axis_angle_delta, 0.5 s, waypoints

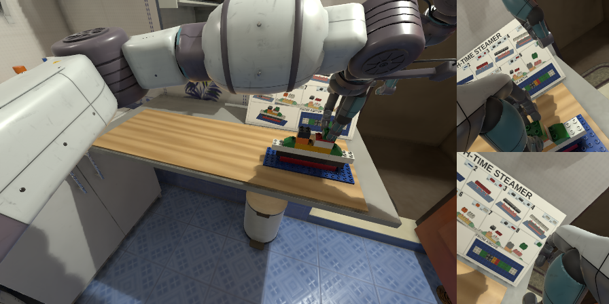R 849 -297 213, 0 0 -100, 99 -14 0, 32, tips 24 22 137, 24 95 138, 9 55 92. L 722 -171 142, 4 0 -100, -99 11 -4, 25, tips 21 -34 153, 34 -79 155, 8 -79 154. Base. Head 11 38. Camera 262 18 385, 78 15 -61, 20 -98 0

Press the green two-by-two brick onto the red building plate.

right position: 0.2 -0.1 -0.2; rotation: 0.25 0.97 0.01 0.1; gripper: 3.2; thumb: 0.0 0.0 0.0; index: 0.0 0.0 -0.1; middle: 0.0 -0.1 0.0
left position: 0.1 0.0 0.0; rotation: 0.38 0.92 -0.10 0.6; gripper: 2.7; thumb: 0.0 0.1 0.0; index: 0.0 -0.1 0.0; middle: 0.0 -0.1 0.0
base: 0.0 0.0 0.0
